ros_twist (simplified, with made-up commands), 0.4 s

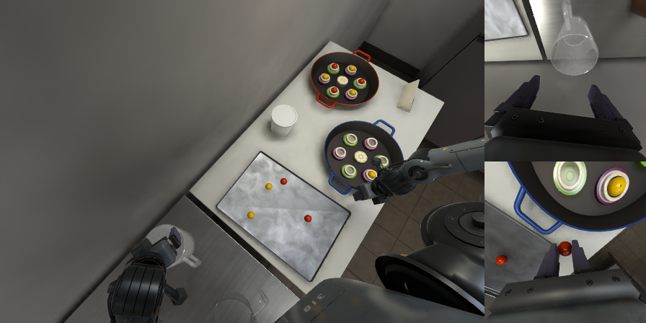R 97 -498 1088, 0 0 -100, -42 -91 0, 27. L 335 144 1291, 42 0 -91, 0 100 0, 94. Base. Head -35 69. Camera 206 -32 1893, 30 -21 -93, -57 -82 0

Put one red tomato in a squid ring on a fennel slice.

right_twist: {linear: {x: 0.038, y: -0.229, z: 0.001}, angular: {x: 0.00, y: 0.00, z: 0.00}}
right_gripper: {position: 0.025}
left_twist: {linear: {x: 0.000, y: 0.000, z: 0.000}, angular: {x: 0.00, y: 0.00, z: 0.00}}
left_gripper: {position: 0.094}
cmd_vel: {linear: {x: 0.000, y: 0.000}, angular: {z: 0.000}}
head: {pan: 0.00, tilt: 0.00}
